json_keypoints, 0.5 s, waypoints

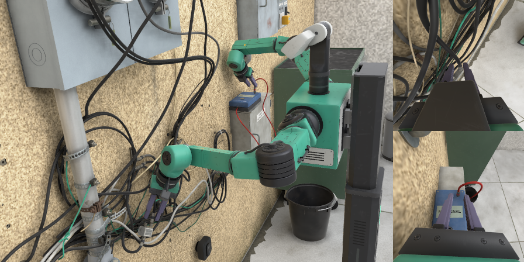R 474 -539 1022, -7 -72 -69, -99 10 0, 26. L 458 434 873, 44 5 -90, -76 -52 -40, 23. Camera -192 1306 1550, 44 -82 -36, -89 -45 -8
{"right": {"points": [482.8, -452.3, 1104.9, 496.7, -541.1, 1022.2, 451.0, -536.3, 1022.2]}, "left": {"points": [405.5, 427.8, 981.0, 442.1, 422.4, 864.8, 474.5, 444.6, 881.9]}}

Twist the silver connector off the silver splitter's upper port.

{"right": {"points": [482.3, -452.6, 1105.1, 496.2, -541.4, 1022.3, 450.4, -536.6, 1022.3]}, "left": {"points": [396.4, 421.3, 975.5, 450.3, 427.7, 868.0, 463.5, 439.6, 877.2]}}
